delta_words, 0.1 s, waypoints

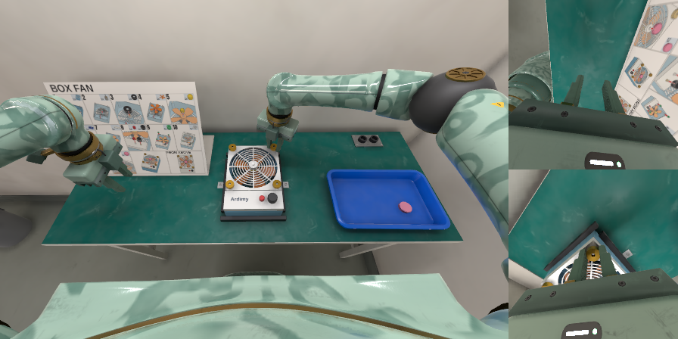R 67 475 388, 0 100 0, 89 0 -46, 22. L -348 423 229, 0 100 0, 4 0 100, 36. Base. Camera 564, 0 85 53, 100 0 0

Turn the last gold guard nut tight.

R right 1 cw 43 close 22 L right 1 tipaway 0 open 1 B500500500
